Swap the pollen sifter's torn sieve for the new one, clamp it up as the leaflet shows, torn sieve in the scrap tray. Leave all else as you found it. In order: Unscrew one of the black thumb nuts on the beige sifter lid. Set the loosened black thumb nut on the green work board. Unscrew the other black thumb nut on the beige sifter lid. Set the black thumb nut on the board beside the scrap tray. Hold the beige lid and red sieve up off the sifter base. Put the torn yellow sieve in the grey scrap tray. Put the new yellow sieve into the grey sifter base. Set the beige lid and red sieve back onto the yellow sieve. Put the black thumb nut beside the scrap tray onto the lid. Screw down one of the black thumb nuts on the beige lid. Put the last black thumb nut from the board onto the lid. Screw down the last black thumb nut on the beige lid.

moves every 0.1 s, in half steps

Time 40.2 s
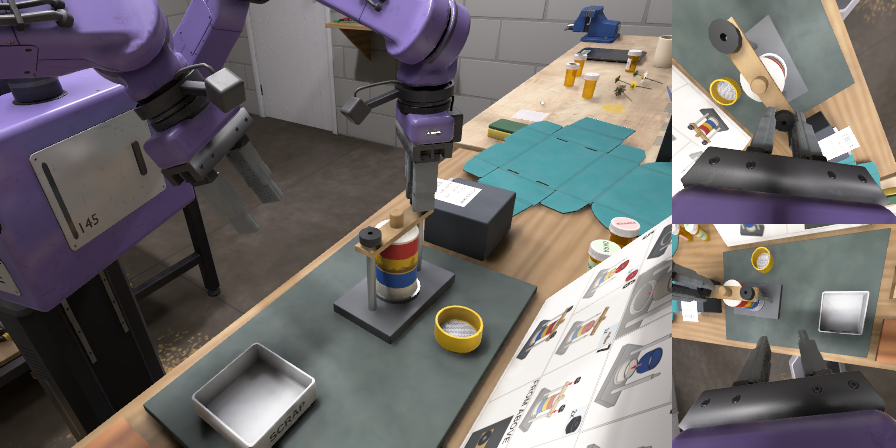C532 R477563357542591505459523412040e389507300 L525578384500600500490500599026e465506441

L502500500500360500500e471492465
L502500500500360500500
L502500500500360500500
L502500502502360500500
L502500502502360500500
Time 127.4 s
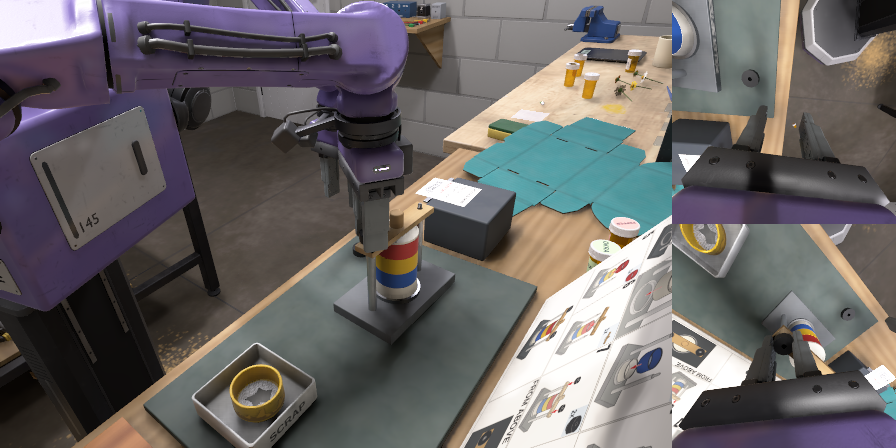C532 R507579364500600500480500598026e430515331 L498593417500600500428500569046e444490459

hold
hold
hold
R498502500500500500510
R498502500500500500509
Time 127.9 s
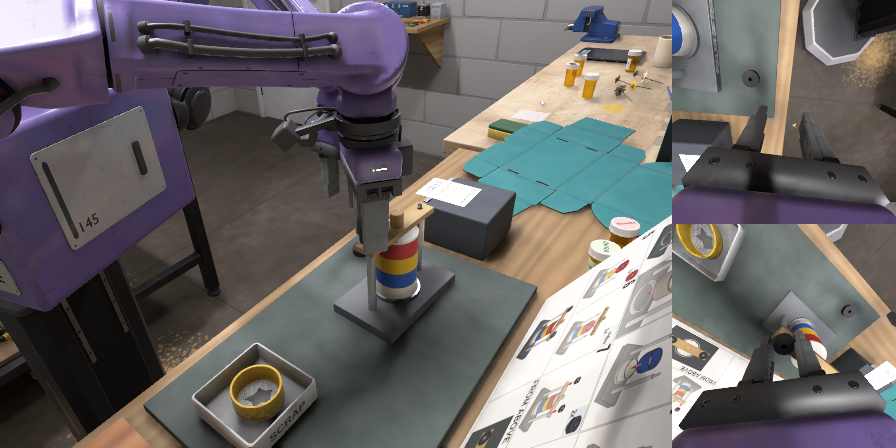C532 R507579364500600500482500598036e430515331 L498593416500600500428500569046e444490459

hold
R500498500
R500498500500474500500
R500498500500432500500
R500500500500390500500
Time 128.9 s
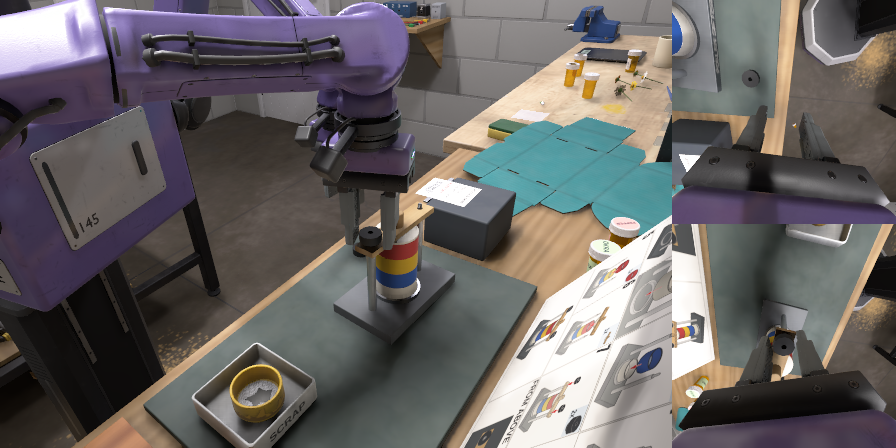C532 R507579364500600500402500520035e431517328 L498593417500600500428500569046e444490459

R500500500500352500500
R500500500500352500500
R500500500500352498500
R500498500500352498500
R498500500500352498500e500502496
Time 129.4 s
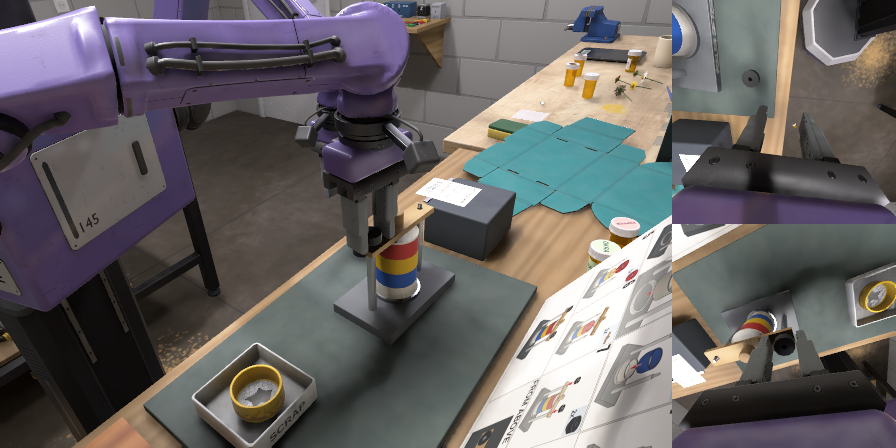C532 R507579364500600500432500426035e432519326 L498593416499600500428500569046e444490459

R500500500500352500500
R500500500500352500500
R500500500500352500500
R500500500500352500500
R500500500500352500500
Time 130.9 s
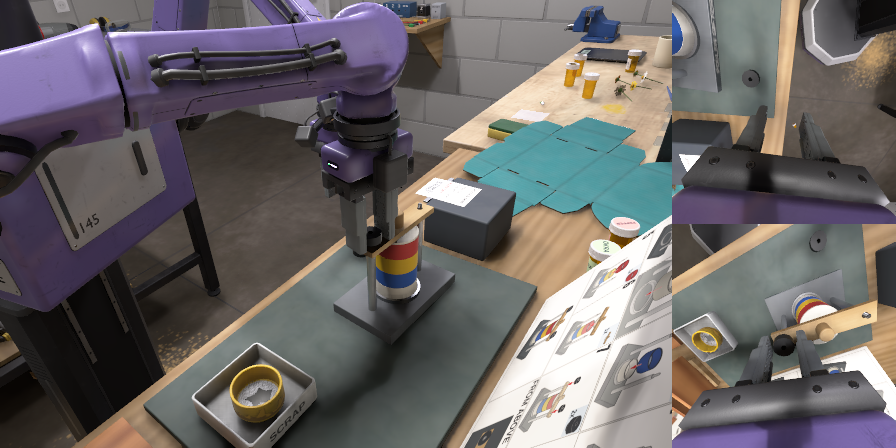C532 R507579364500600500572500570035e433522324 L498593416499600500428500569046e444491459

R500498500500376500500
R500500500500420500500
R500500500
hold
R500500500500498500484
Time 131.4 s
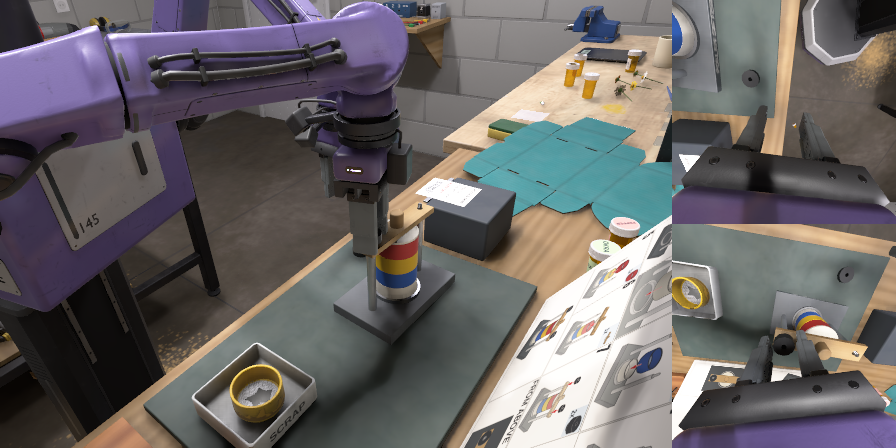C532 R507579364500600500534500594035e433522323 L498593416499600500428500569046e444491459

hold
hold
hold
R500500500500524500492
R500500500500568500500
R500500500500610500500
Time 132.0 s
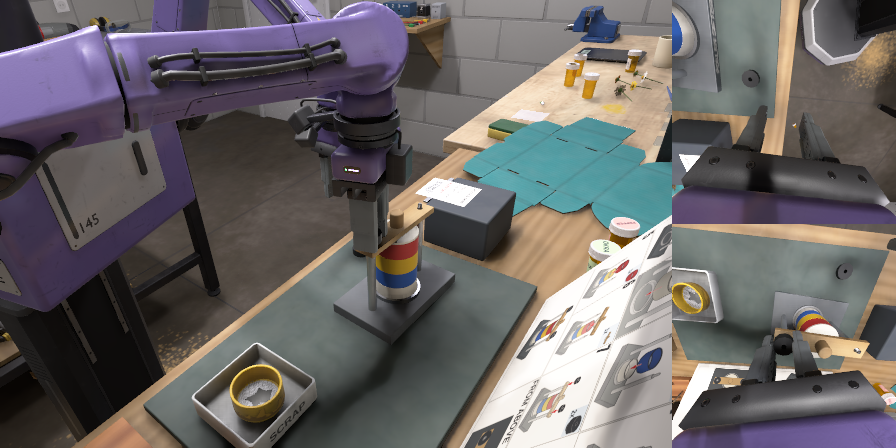C532 R507579364500600500544500590026e433522323 L498593416500600500428500569046e444491459

R500500500500636500500
R500500500500644500500
R500500500500648500500
R500500500500648500500e498492506
R500500500500648500500
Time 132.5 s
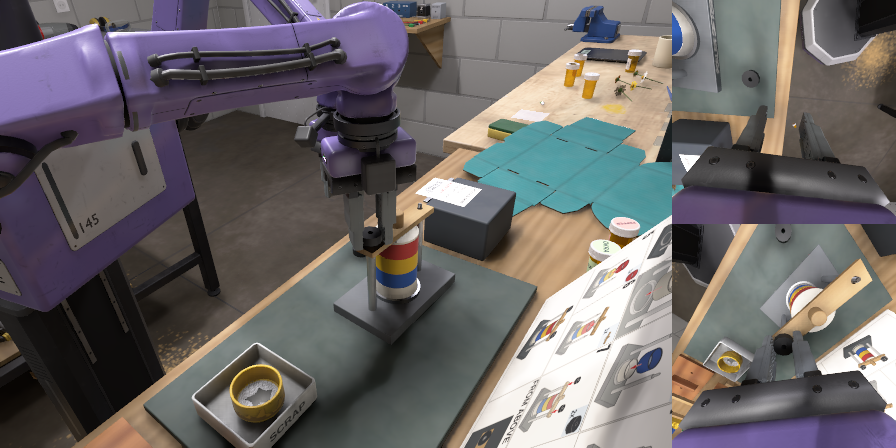C532 R507579364500600500599500514026e433522324 L498593416500600500428500569046e444490459

R500500500500648500500
R500500500502648500500
R500500500500648500500
R500500500500648500500
R500500500500648500500
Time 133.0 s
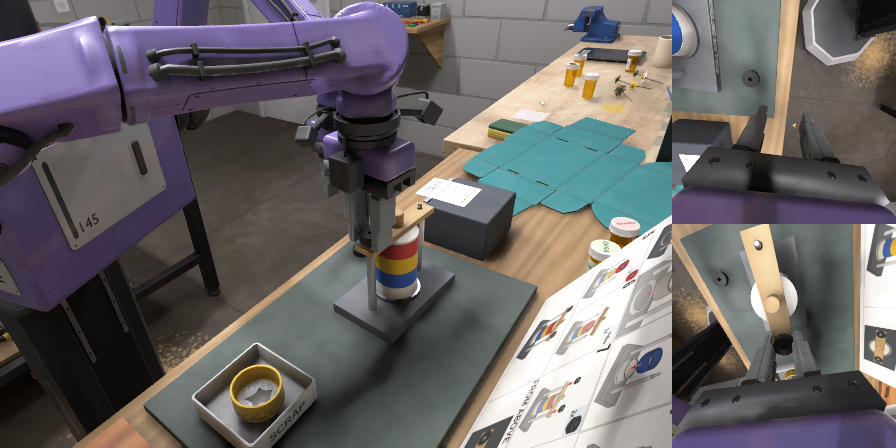C532 R507579364500600500564500423026e433521325 L498593417500600500428500569046e444490459

R502500500500648500500e498494506
R502500500500648500500
R502500500500650500500
R502500500500650500500
R502500500500648498500
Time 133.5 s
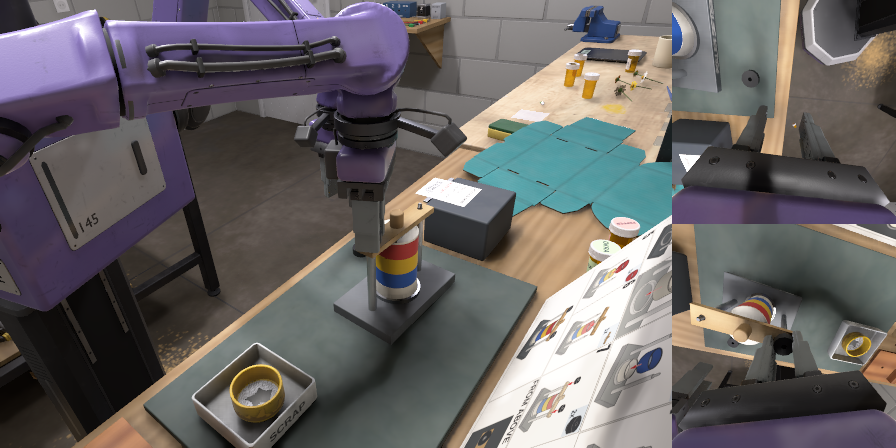C532 R507579364500600500466500406026e432520326 L498593417500600500428500569046e444490459

R502500500500648498500e496490508
R502502500500648498500
R500502500500648500500
R500502500500648500500
R500502498500648500500
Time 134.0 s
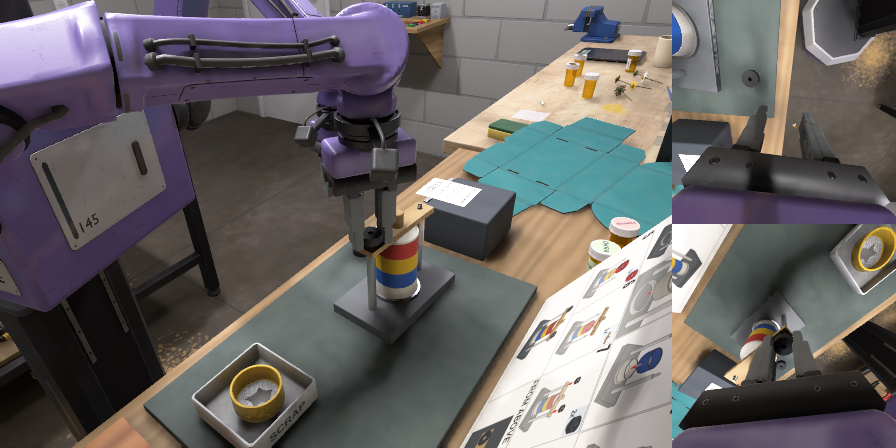C532 R507579364500600500402500480026e432518327 L498593417500600500428500569046e444491459

R500502498500648500500
R500502498500648500500
R500502500500648500500e495486514
R500502500500648500500
R500502500500648500500
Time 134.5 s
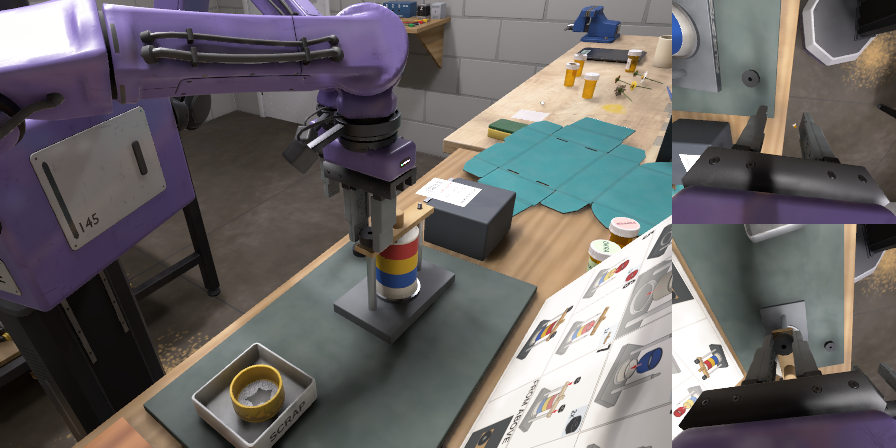C532 R507579364500600500432500574026e431516329 L498593416500600500428500569046e444490459

R500502500500624500500
R500502500500580500500
hold
hold
hold
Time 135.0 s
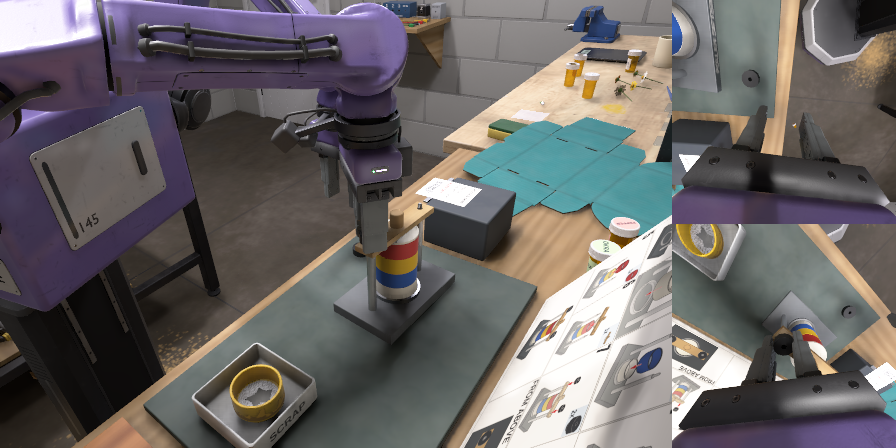C532 R507579364500600500481500598026e430515330 L498593417499600500428500569046e444490459

hold
R500502500500500500510
R500502500500500500509
R500500500
hold
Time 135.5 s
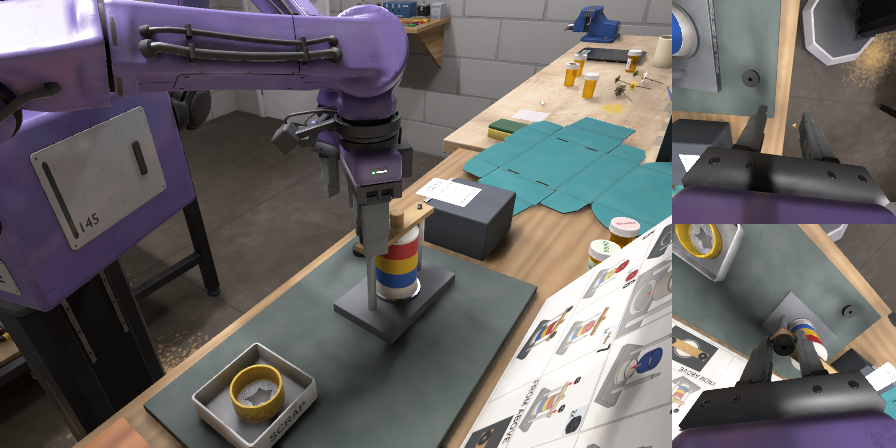C532 R507579364500600500482500598035e430515330 L499593416499600500428500569046e444490459

R498498500500492500500
R500498500500454500500
R500500500500410500500
R500500500500374500500
R500500500500360500500
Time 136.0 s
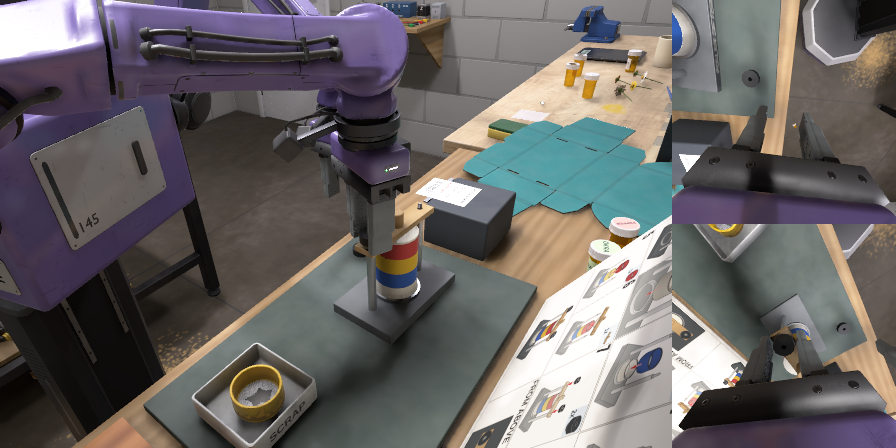C532 R507579364500600500447500585035e431516329 L498593417500600500428500569046e444490459

R500500500500354500500
R500500500500354500500
R500500500500354500500
R500500500500354500500
R500500500500354500500
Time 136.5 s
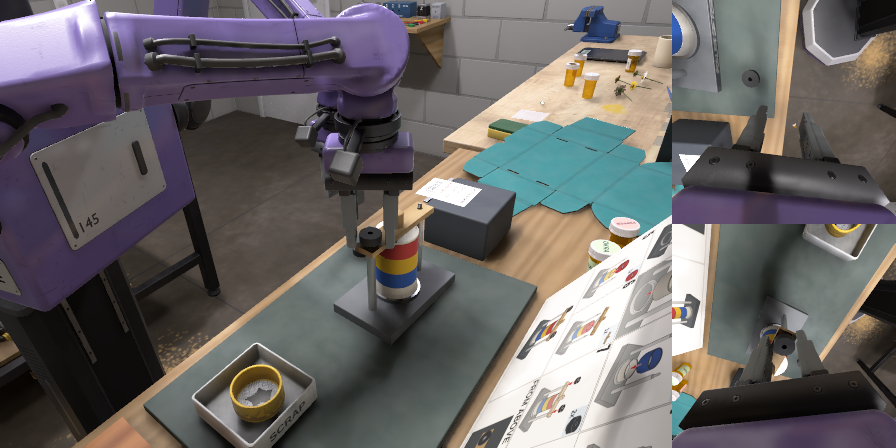C532 R507579364500600500400500500035e432518327 L498593416499600500428500569046e444490459

R500500500500352500500
R500500500500352498500
R498500500500354498500e500502496
R498500500500354500500
R500500500500354500500
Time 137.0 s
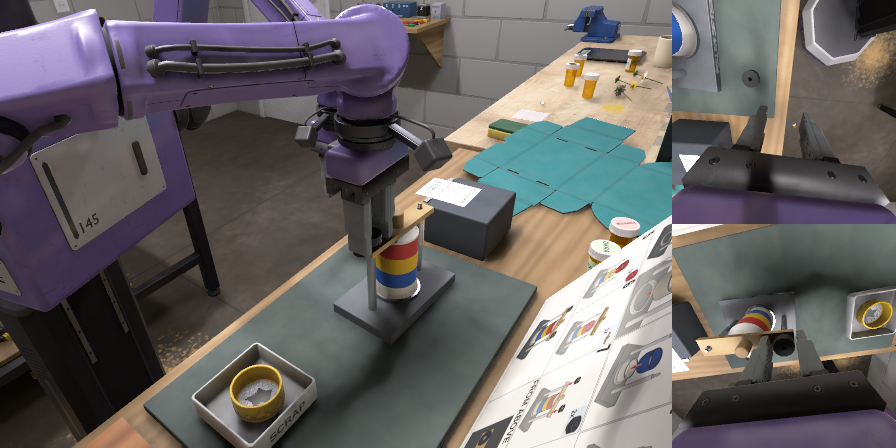C532 R507579364500600500447500415035e432520326 L498593416499600500428500569046e444491459

R500500500500352500500
R500500500500354500500
R500500500500354500500
R500500500500362498500
R500500500500398500500
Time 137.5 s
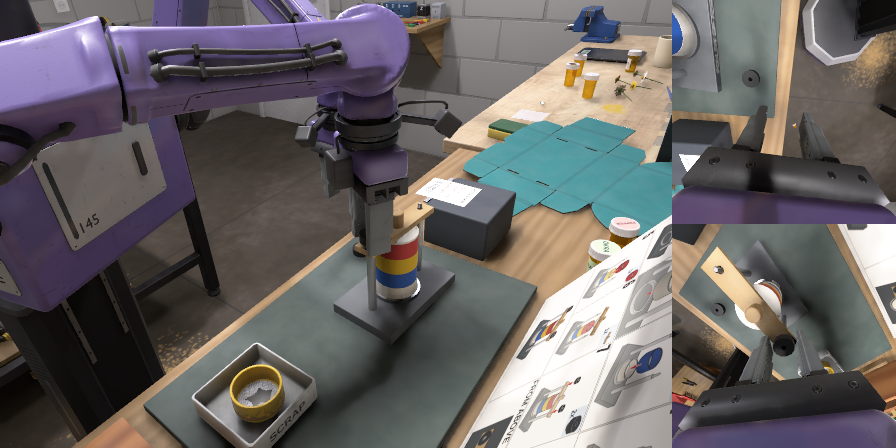C532 R507579364500600500544500410035e433521325 L498593416499600500428500569046e444491459

R500500500500442500500
hold
R500500500500494500484
hold
hold
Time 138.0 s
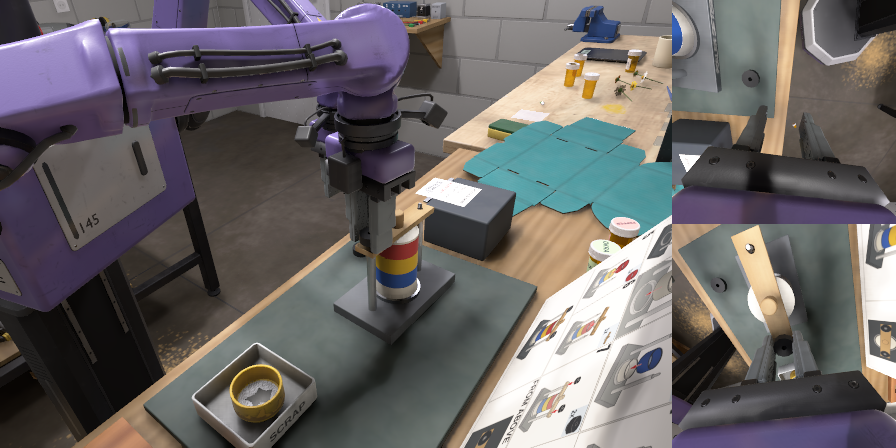C532 R507579364500600500566500424026e433521325 L498593417499600500428500569046e444491459

hold
R500500500500508500492
R500500500500544500500
R500500500500588500500
R500500500500622500500e496490504
R500498500500638500500
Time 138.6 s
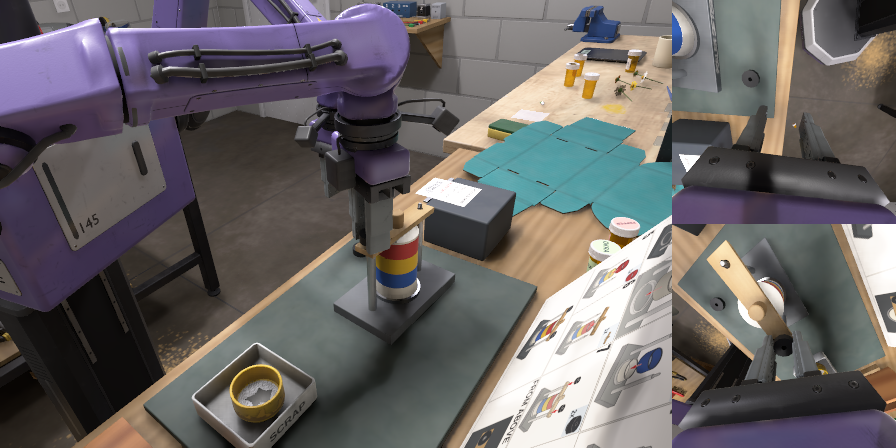C532 R507579364500600500534500406026e433521325 L498593416500600500428500569046e444491459

R500498500500642500500
R500498500500642500500
R500498500500642500500
R500498500500642500500
R500498500500642500500
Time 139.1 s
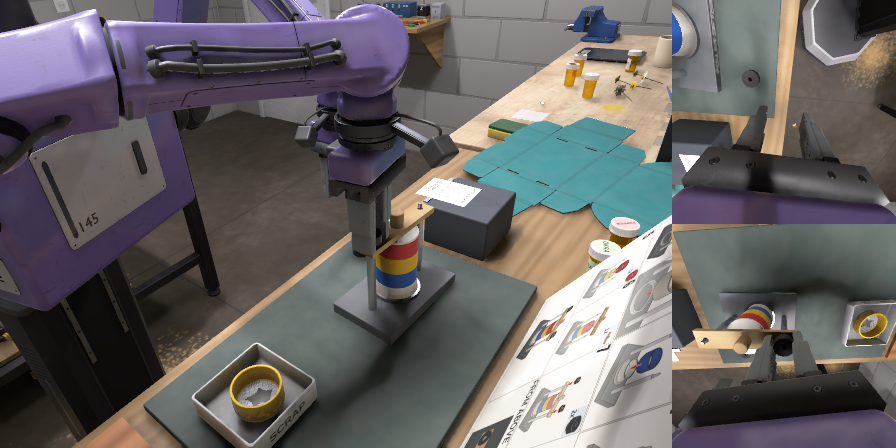C532 R507579364500600500441500419026e432520326 L498593416499600500428500569046e444490459

R500498500500642500500
R500498500500644500500e496490512
R500498500500644500500
R500498500500644500500
R500498500500642500500
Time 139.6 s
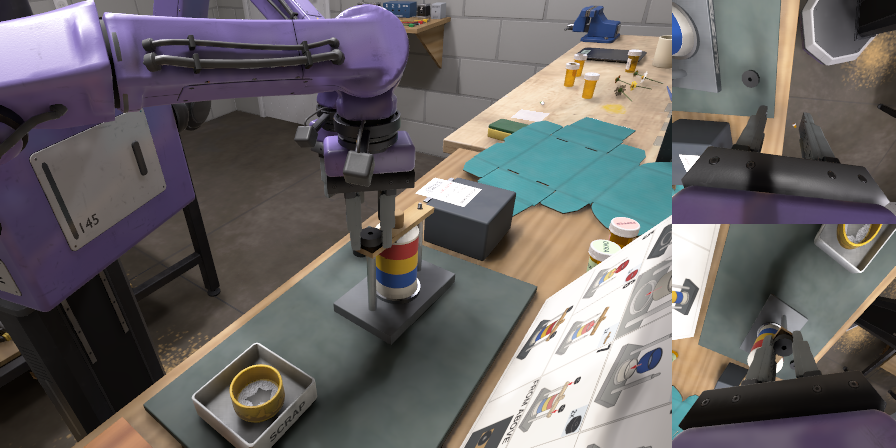C532 R507579364500600500400500506026e431518327 L498593416499600500428500569046e444491459

R500498500500642500500
R500498500500636500500
R500498500500600500500
R500498500500558500500
hold
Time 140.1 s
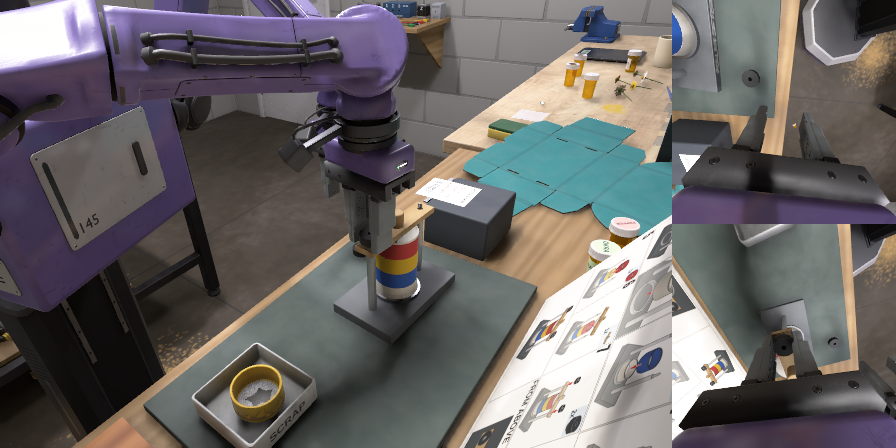C532 R507579364500600500434500575027e431517328 L498593417499600500428500569046e444491459

R500498500500510500500
hold
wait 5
R500496500
hold
hold
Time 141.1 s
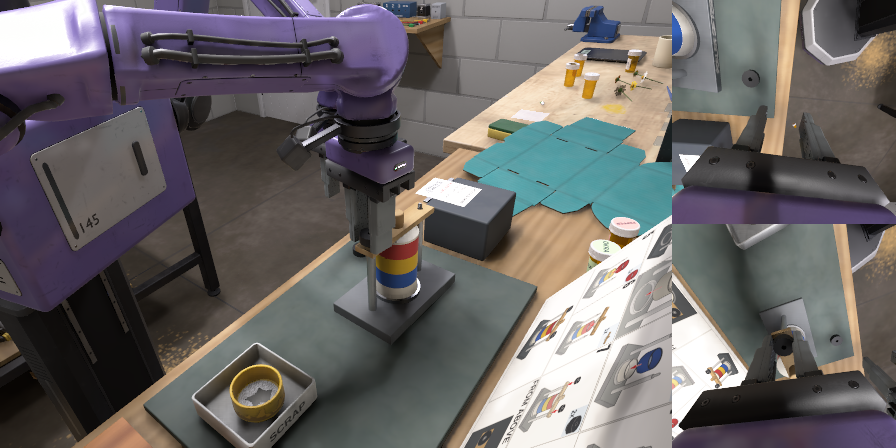C532 R507579364500600500436500577026e431517328 L499593416499600500428500569046e444491459

R500496500500502500514
hold
hold
hold
R500502500 L502502494
L511512464
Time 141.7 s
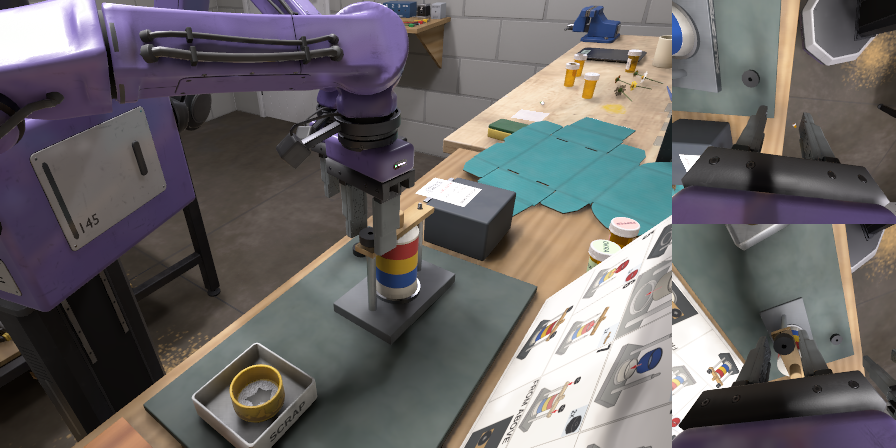C532 R507579364500600500437500578040e431517329 L499593416499600500428500569046e444491459

R500498500500498500500 L525522431
R496474494500496496500 L532530409
R493450486500492494500 L532530407
R491450488500494492500 L521522435500500498500
R492466494 L509510464e519512479
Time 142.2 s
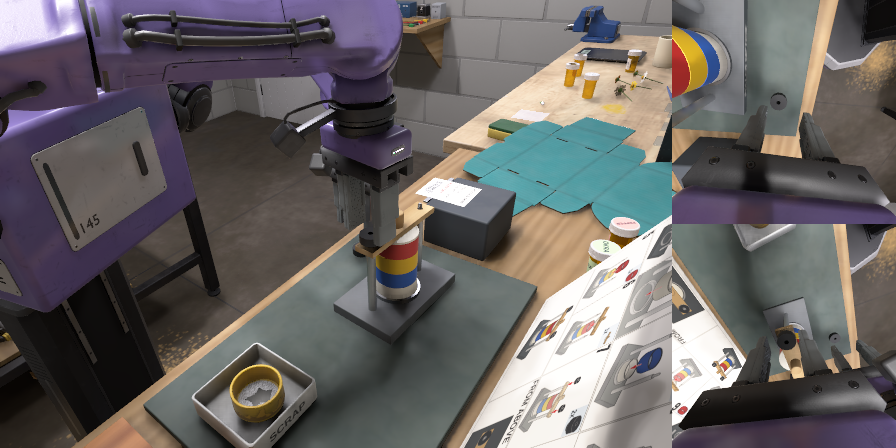C532 R506573362503600500435502576040e428514327 L504598402499600500428499569046e452495447

Le508504496
hold
hold
hold
hold
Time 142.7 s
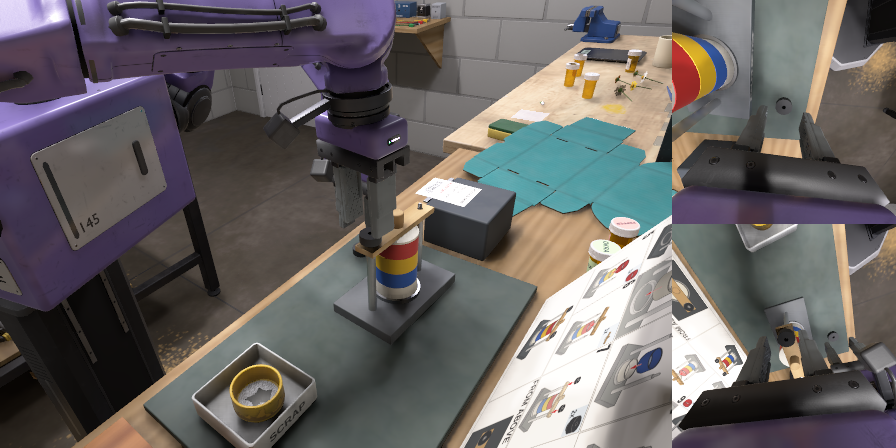C532 R506572362504600500434502575040e427513327 L504598400500600500428500569046e453496447

R498500500
R498500500 L498498500
L500498500
hold
hold
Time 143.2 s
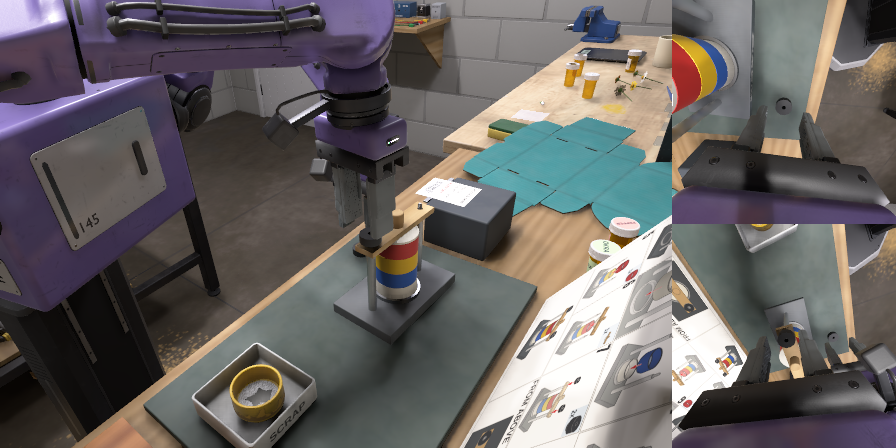C532 R506572362504600500434502575040e427513327 L504598400500600500428500569046e453496447

R487492481500490490500 L500522500
R473482465501480480500 L500546500
R462476448501470470500 L498558500
R456478444499468466519e410476412 L498552496
R456480444498468464500 L498538498
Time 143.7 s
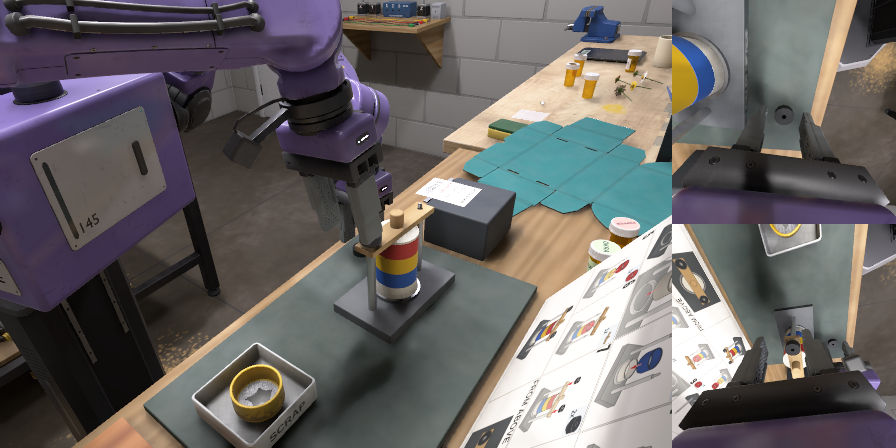C532 R500569354520598502425513565060e417510315 L504606400500600500428500569046e455498444

R456482446495468466500 L500528500
R458482448493468466500
R460484452493470468500 L500508502
R471490465495480478500
hold
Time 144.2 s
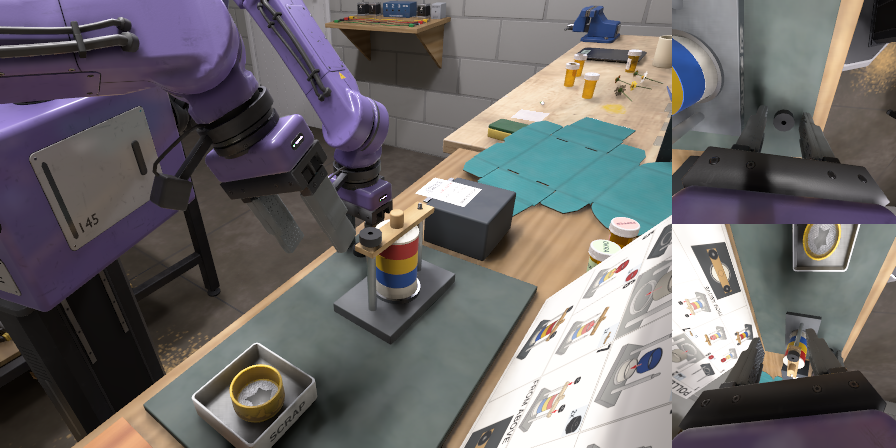C532 R492566345540592505419533549059e399510300 L504609400500600500428500569046e457499443

hold
R500500500500500500500 L502500502500500500473
R500500502500500500500
hold
hold
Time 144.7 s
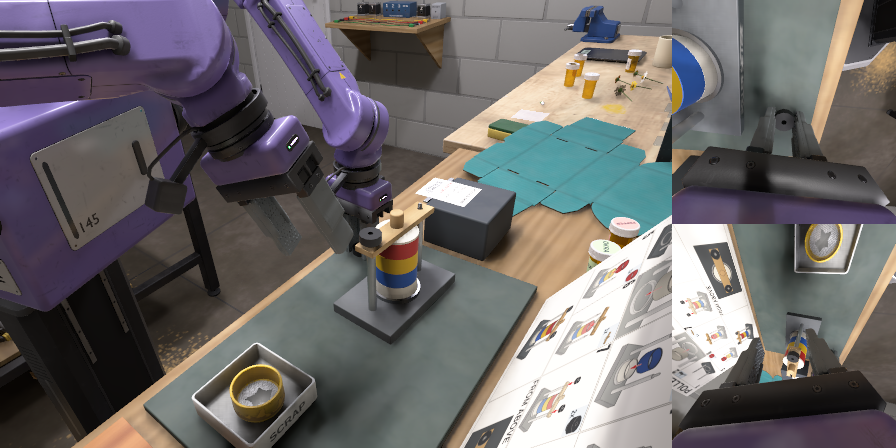C532 R492566345540591505419533548059e398511299 L504609400500600500428500569026e457499443

hold
L500500500500500500492
hold
L500500500
hold
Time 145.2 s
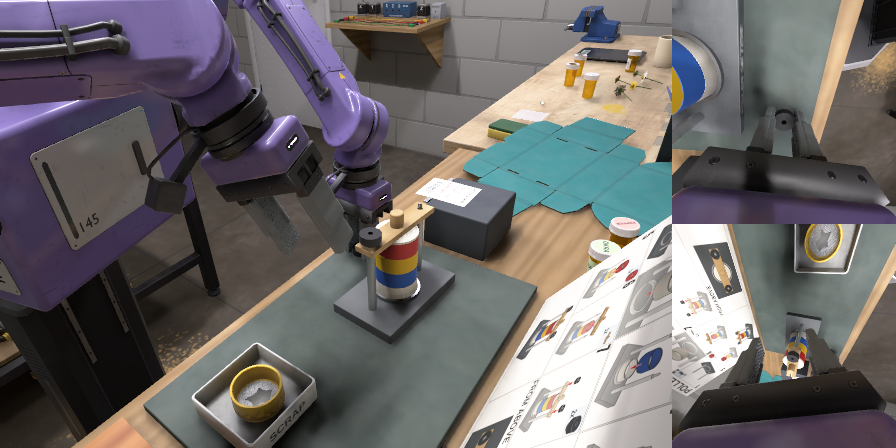C532 R492566345540591505419533548059e398511299 L504609400500600500428500569026e457499442

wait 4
L500500500
L500502500
R502500500
hold
hold
hold
L502472498
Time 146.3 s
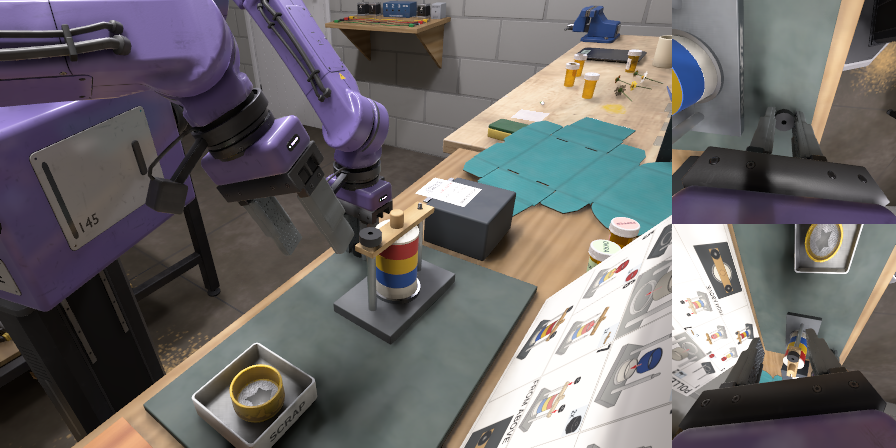C532 R492566345540591505419533548059e398511299 L504609400500600500428500569026e457499442

L506442496500496500500
L514402489500492500500
L523378483500488500500
L531366473500484500500e477484515
L541366466500484500500
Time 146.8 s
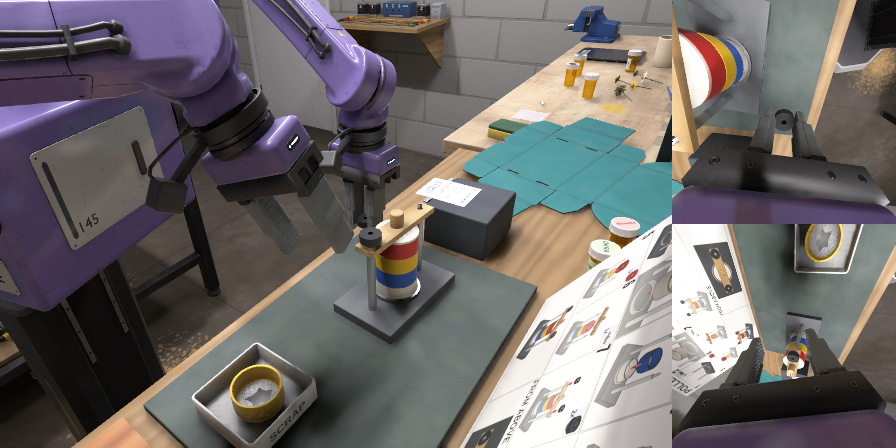C532 R492566345540591505419533548059e398511299 L507592398501600500424501565026e452495445

R500500500 L560384450500482500500
L577404437500482500500
L583428431500484500500
L577448435500486500500
L554470454
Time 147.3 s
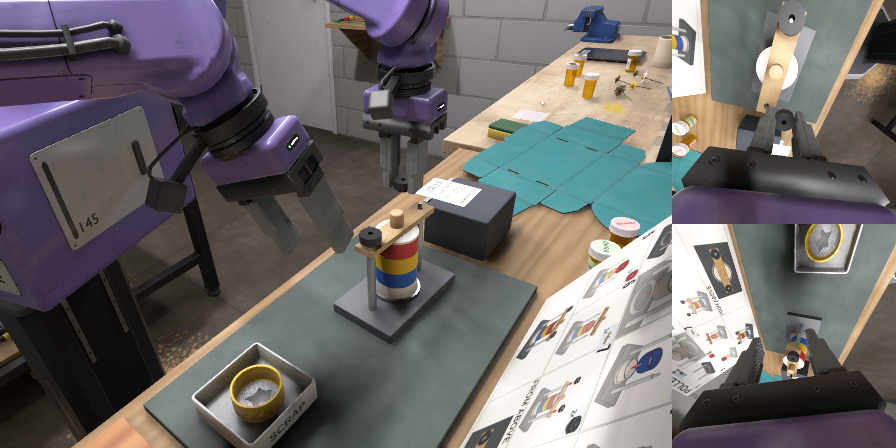C532 R492566345540591505419533548059e398510299 L521572387500600500417500556026e457501439

hold
L510496492
hold
hold
L500500500
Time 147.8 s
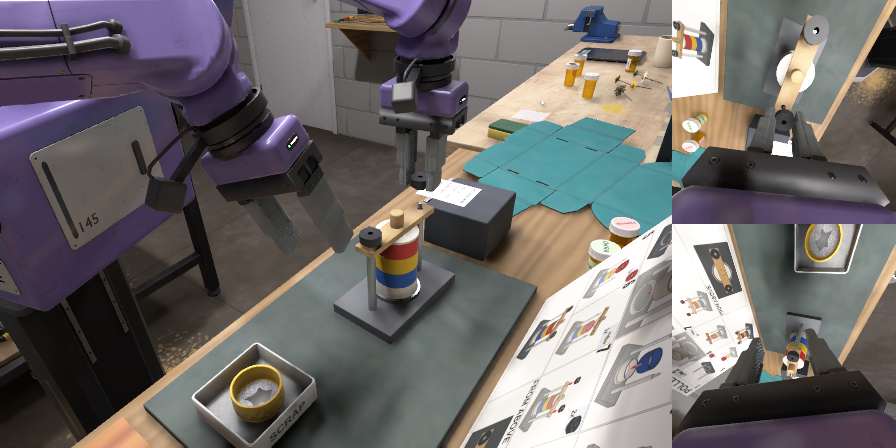C532 R492566345540591505419533548059e398510299 L525571384500600500416500554026e460504436

L500510500
L500526502
L500538502
L502538502
L502530500
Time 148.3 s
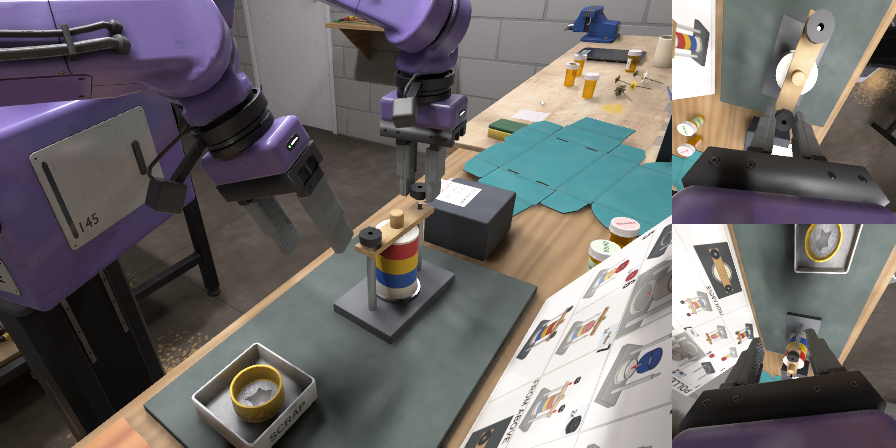C532 R492566345540591505419533548059e398511299 L525575384500600500416500554026e461504436

L500520500
L498512500
L500508500
L500504500
hold
hold
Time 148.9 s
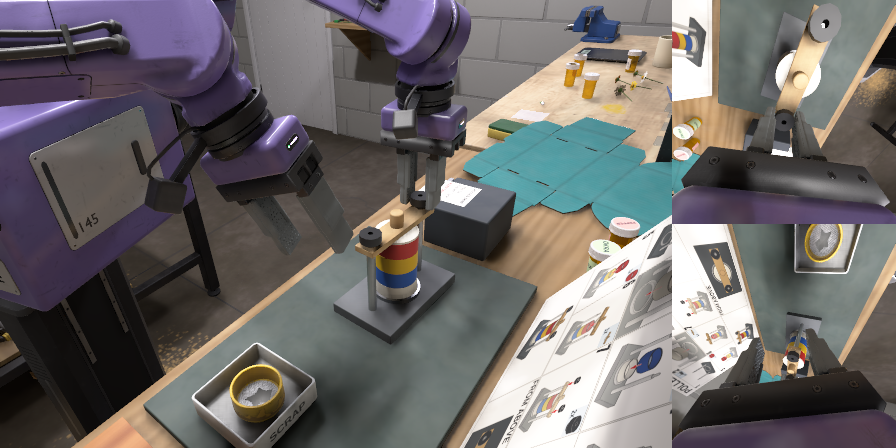C532 R492566345540591505419533548059e398510299 L525578384500600500416500554026e461505436

L500504500502542500500
L500504500502586500500
L500504500502624500500
L500504500500636500500e536510542
L500504500500640500500
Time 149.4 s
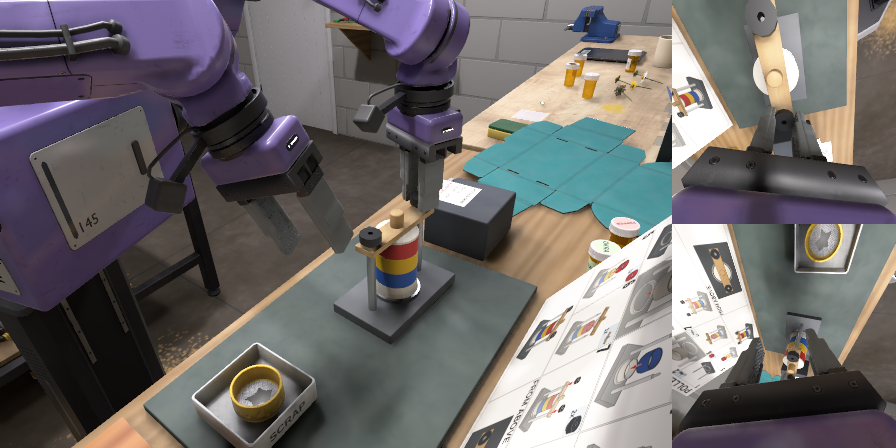C532 R492566345540591505419533548059e398511299 L525578384501600500464500593026e464505439

L500504500500640502500
L500504500502640502500
L500504500502640502500
L500504500502642502500e539526536
L500504500502642500500
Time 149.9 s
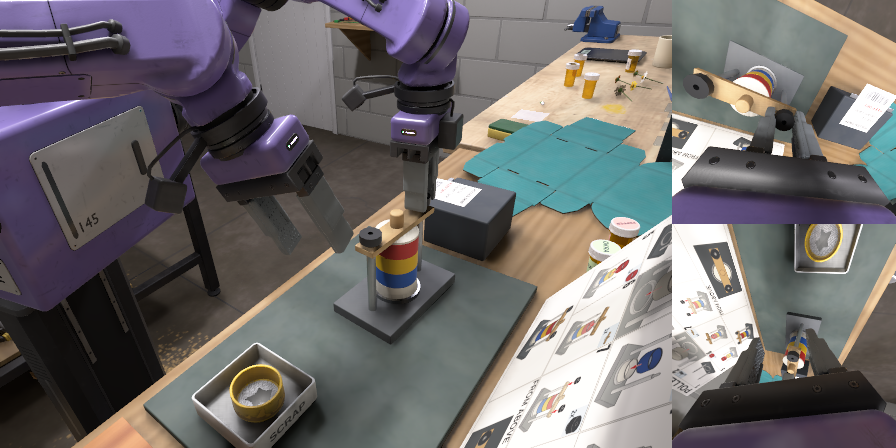C532 R492566345540591505419533548059e398511299 L525578384501600500548500588026e471509447

L500504500502642500500
L500504500502640500500
L500504500502640500500e535536527
L500504500502640500500
L500504500502642500500
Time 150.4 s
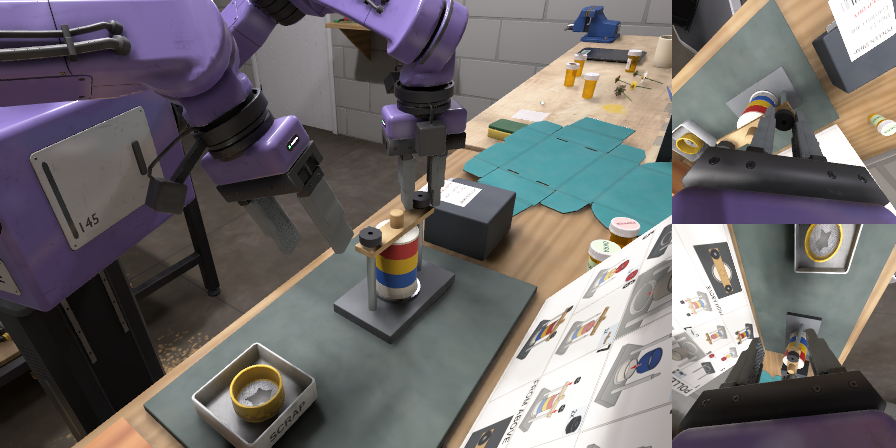C532 R492566345540591505419533548059e398511299 L525578384501600500600499501026e478515453

L500504500500642500500
L500504500502642502500e529540519
L500504500502640502500
L500504500502640502500
L500502500500640500500e527544515
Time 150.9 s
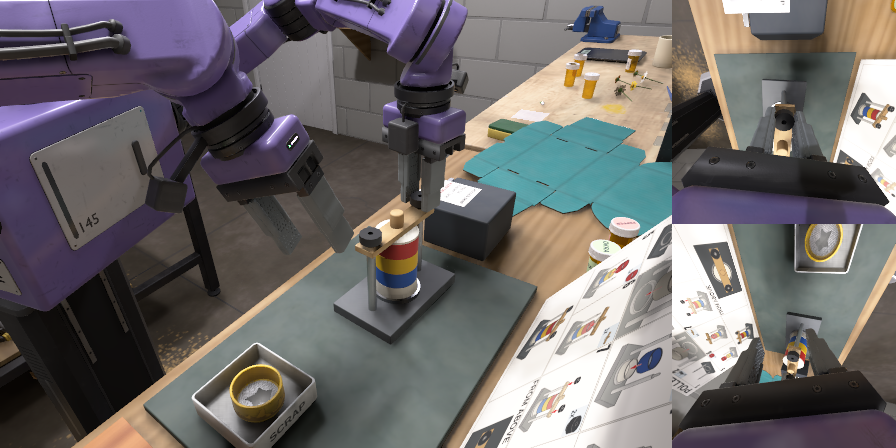C532 R492566345540591505419533548059e398511299 L525578384501600500557500418026e483522457

L500502500500642502500
L500502500500642502500
L500502500502642500500
L500502500502640500500e520544505
L500502500502640500500
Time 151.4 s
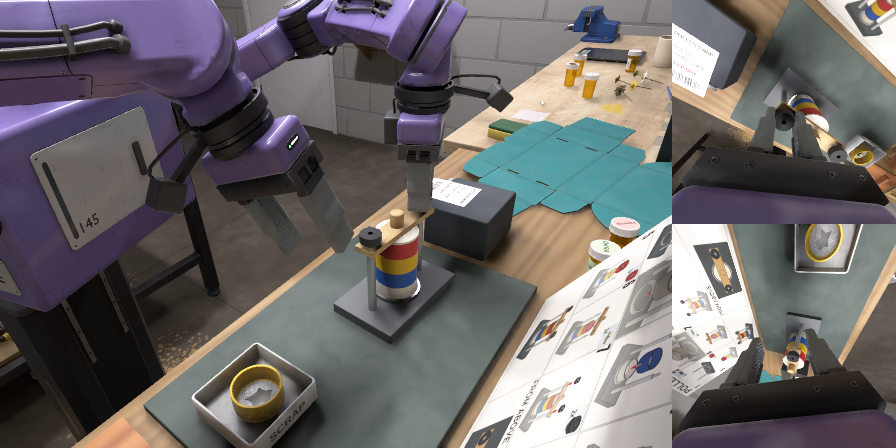C532 R492566345540591505419533548059e398511299 L525578384501600500464500407026e488530459

L500502500502634500500
L500502500500598500500
L500502500500556500500
hold
hold
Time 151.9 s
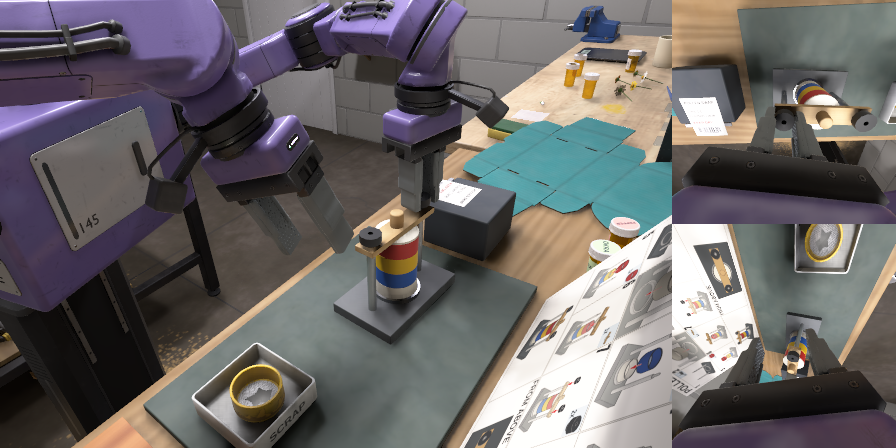C532 R492566345540591505419533548059e398511299 L525578384501600500422500437026e490535459

hold
hold
L500502500502500500510
L500502500502500500509
hold
L500500500500500500500
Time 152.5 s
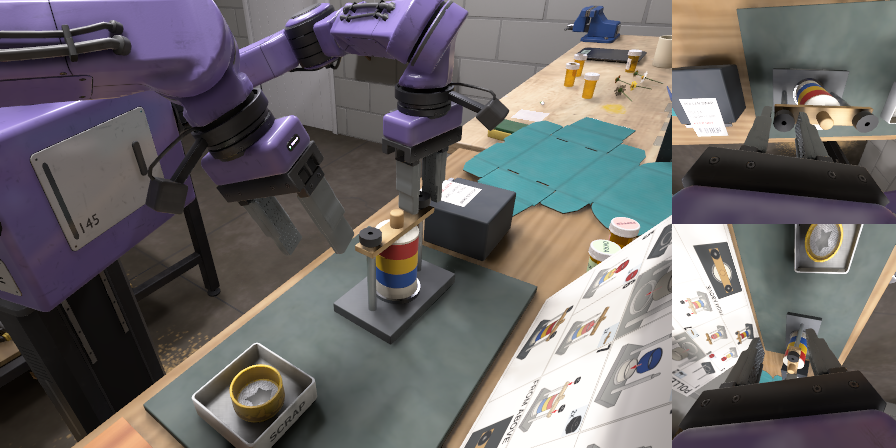C532 R492566345540591505419533548059e398511299 L525578384500600501422501437035e490535459

L500500500500476500500
L500500500498432500500e496484502
L500500500498390500500
L500500500498364500500
L500498500500354500500e482460495
